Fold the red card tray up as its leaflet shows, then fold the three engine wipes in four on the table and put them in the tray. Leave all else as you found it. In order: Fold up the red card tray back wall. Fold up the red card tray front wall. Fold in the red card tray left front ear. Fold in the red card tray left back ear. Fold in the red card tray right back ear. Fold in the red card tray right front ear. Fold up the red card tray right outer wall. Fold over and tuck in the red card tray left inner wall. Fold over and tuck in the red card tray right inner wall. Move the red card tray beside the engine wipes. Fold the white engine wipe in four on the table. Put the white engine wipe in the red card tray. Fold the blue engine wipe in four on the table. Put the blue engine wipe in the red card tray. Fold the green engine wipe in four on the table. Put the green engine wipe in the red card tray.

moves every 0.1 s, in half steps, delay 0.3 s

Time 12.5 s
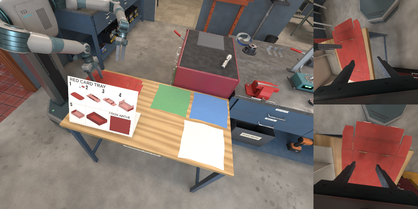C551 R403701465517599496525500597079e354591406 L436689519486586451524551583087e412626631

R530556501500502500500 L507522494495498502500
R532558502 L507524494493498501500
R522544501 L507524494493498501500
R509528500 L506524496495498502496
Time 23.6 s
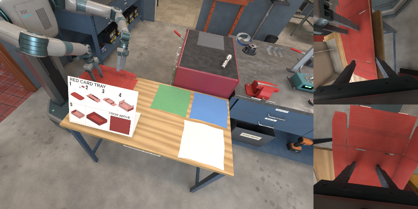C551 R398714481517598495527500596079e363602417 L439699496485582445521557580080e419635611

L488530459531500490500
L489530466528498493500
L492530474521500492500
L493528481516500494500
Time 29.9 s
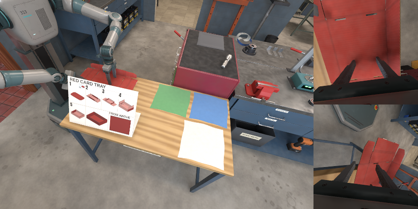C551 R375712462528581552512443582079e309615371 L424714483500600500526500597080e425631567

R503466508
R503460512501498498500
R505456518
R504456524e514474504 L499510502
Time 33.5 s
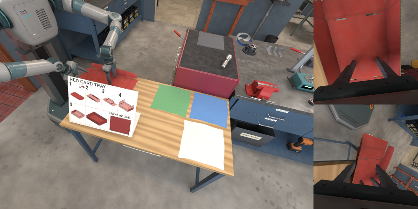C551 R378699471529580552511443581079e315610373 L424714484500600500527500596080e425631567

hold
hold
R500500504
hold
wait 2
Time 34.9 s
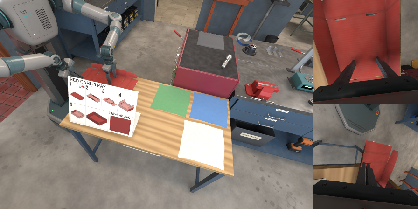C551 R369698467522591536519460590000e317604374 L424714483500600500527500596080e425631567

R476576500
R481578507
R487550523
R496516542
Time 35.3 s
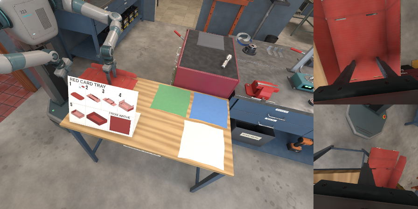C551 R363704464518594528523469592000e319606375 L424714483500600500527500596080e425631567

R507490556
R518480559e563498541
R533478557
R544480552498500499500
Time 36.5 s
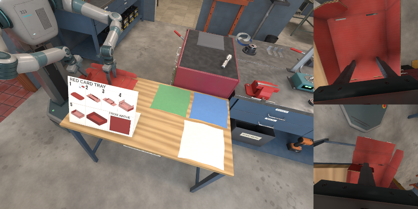C551 R379705480528593524519470593000e338612388 L424714483500600500527500596080e425631567

R526502483498500490500e494500495
hold
hold
hold
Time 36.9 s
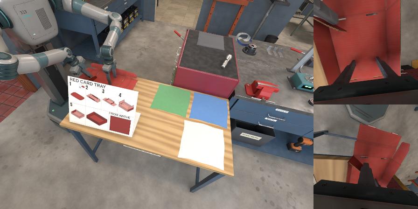C551 R386705477535591522517471594000e338613388 L424714483500600500527500596080e425631567

hold
R506500492
R513500482499500497500
R518502475
R516502475
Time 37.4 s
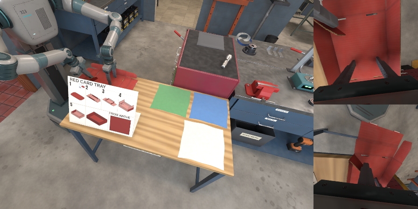C551 R387705477536591522517470594000e338613388 L424714483500600500527500596080e425631567

R512502484
hold
hold
hold
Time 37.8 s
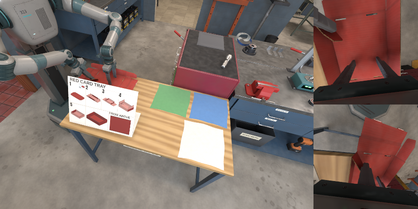C551 R390706473537590522516471594000e336612386 L424714483500600500527500596080e425631567

R485494517499500502500
R469490534500500504500
R451490543504500511500
R440492538506500516500
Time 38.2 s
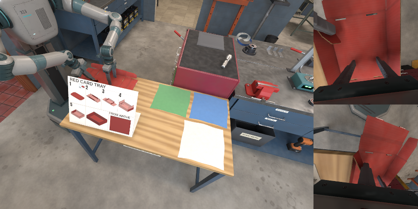C551 R390706473537590522516471594000e336612386 L424714483500600500527500596080e425631567

R432498528506500520500e507486503
R427502514505500522500e499486497
R425506500505500522500
R429508495504500520500
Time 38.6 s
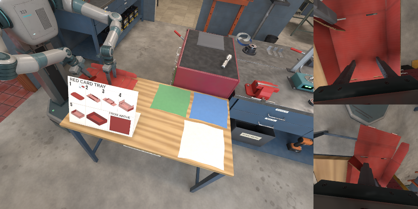C551 R382704479531592524518470594000e338612388 L424714483500600500527500596080e425631567

R443494522495502515500
R462478557485502513500
R483466587478502509500
R497468600476502509500e625468638
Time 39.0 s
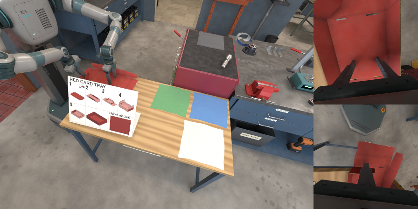C551 R370705480520594526522470593000e337611387 L424714483500600500526500596080e425631567

R511476604478502505500
R520484604482502505500
R527490603485502504500
R531492603487502505500
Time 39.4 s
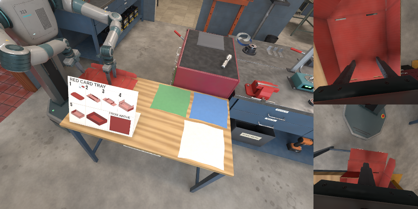C551 R367700494515598514525482595000e357607408 L424714483500600500526500596080e425631567

R533492604487500505500
R532492606488500503500
R533492604486500502500
R531496599488502501500e531496627
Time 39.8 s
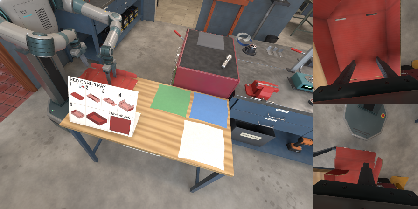C551 R372699512512599505527492596000e370605432 L424714483500600500526500596080e425631567

R526512567491502500500
R519534531
R512550503500500500500
R510554494
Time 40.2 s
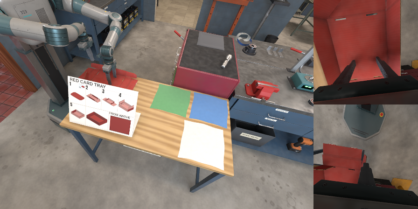C551 R378698529509599496527501596000e375605453 L424714483500600500526500596080e425631567

R510556494
R510552494
R506536496
R502518496
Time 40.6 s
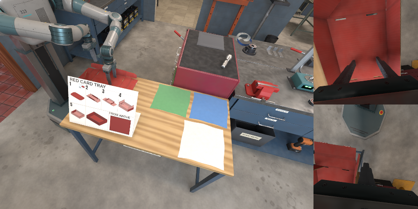C551 R380706531509599495527502596000e376611455 L424714483500600500526500596080e425631567

hold
hold
hold
hold
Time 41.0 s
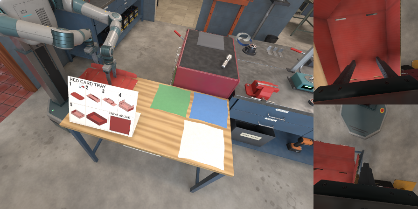C551 R382712530509599495527502596000e375614455 L424714483500600500526500596080e425631567

hold
R499498497
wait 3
R480492477
R462484453
R457478436
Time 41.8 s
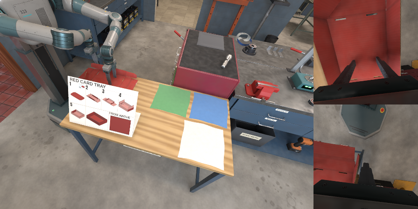C551 R382712530509599496527502596000e375614455 L424714483500600500526500596080e425631567

R467478429
R487478425
R503478422498500499500
R523480422497500492500
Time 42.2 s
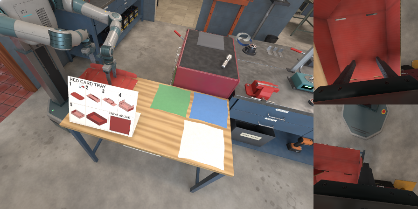C551 R376710523510599496527501596000e374611446 L424714483500600500526500596080e425631567

R540482428494500484500
R551488442492500479500
R558492457491500476500
R559496473492500474500
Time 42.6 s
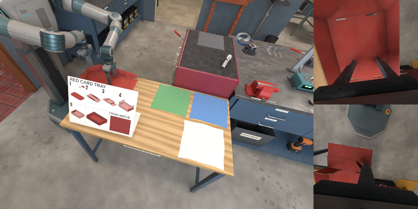C551 R378706510512599495527501596000e371606434 L424714483500600500526500596080e425631567

R559498483494500475500
R555502495495500478500e506498516
R550502501495500482500
R543504507497500488500
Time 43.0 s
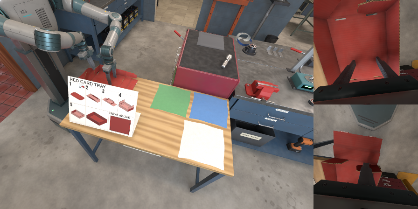C551 R388705503526596491527502596000e370604433 L424714483500600500526500596080e425631567

R532504508
R519502507
R505500503
R482496496501500503500
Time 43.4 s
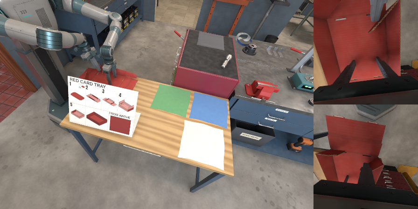C551 R396706503535593488527502596000e371604436 L424714483500600500526500596080e425631567

R463494489502500505500
R444492492503500512500
R435494498506500520500
R429496511507500528500
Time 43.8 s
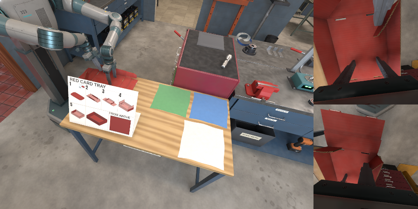C551 R396706503535593489527502596000e371604435 L424714483500600500526500596080e425631567

R429500524508500530500
R432506541507500528500
R437504550508500526500
R443478533510498516500
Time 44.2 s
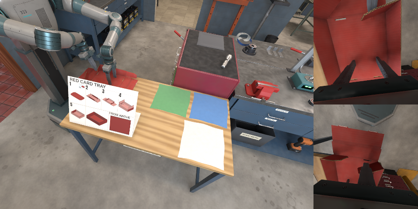C551 R386705504524597492527502596000e370604433 L424714483500600500526500596080e425631567

R450442503513498506500
R453418478516498499500
R456412471517498497500e464444421
R468438478
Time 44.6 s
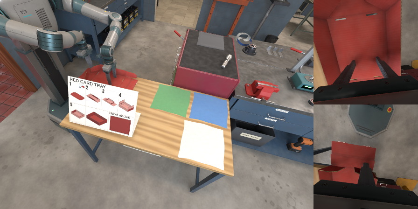C551 R375704510511599497527500596000e370604433 L424714483500600500526500596080e425631567

R483468490
R494490499502500501500
R498498499
hold
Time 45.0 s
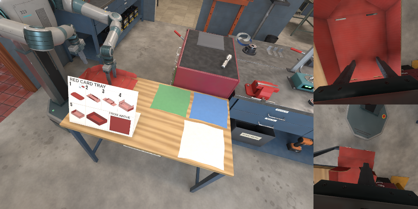C551 R369691506513599505525492596000e366597423 L424714483500600500526500596080e425631567

hold
R494496475502502501500 L497482501500498500494
R491492449503504504500 L498454504
R487490430503506504500 L501428507497500501494
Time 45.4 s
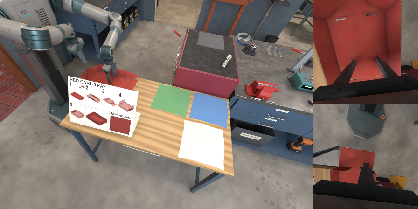C551 R368690506512599506526491596000e365597423 L424714483500600500526500596080e425631567

R483488423503506504500 L500420518495500502500
R482488425503506504500 L503434537488500503494
R484488426503506504500e439486418 L505452555482500505500e505480593
R486488427505506504500e434484420 L508472568480500506494
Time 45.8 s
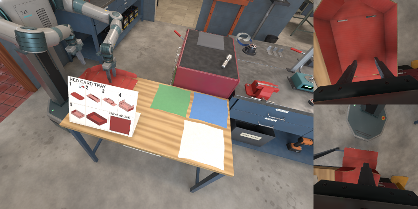C551 R367690498511599507528490596000e359596412 L424707484499600499526501597068e426626570

R487490425504506506500 L510482573477500507500
R485490424502506505500 L509490575477502507494
R485490424503506504500 L509494575477502507500
R485488424503506504500 L507506570477500507494
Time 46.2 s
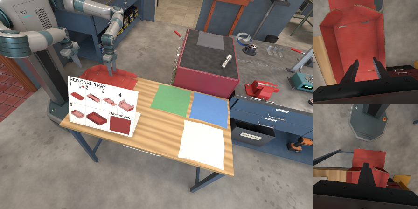C551 R365687485509599509532489594000e348593398 L425699493497599489526511596056e427624588

R485488424503506504500 L505522560480500506500
R485488424502506505500 L502546534485500504494
R487490425502506505500e422492446 L498560510
R487490423505506504500e420492454 L496554494497500501494
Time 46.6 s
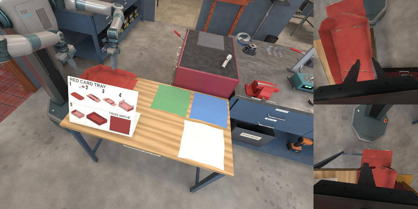C551 R363686472507599511535487593000e335592386 L427699506493597475525526593044e422626609

R488490428505506504500 L495536491
R489492448 L496516494
hold
hold
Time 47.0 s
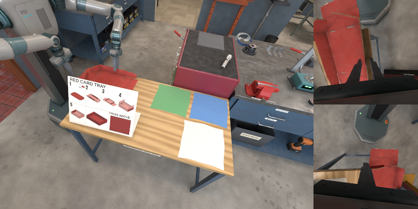C551 R360684459504599513539486591000e320591377 L427708508491595470525531592032e420632611

L499500502500500500494
hold
L497498501500500500494
hold
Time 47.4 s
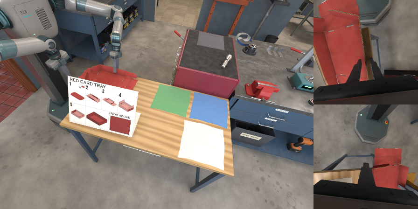C551 R359684454504599514540486591000e317591375 L427709507492595470525531592026e420632611

L497498501500500500494
hold
L500498500500500500495
hold
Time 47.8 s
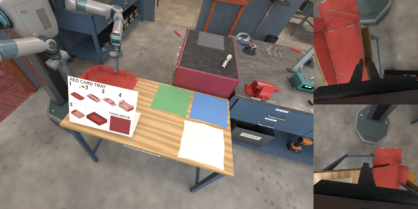C551 R359684454504599514540486591000e317591375 L427709507491595471525531592014e420632611

L498498499500500500497
L497498501
L497500501500500500497
hold
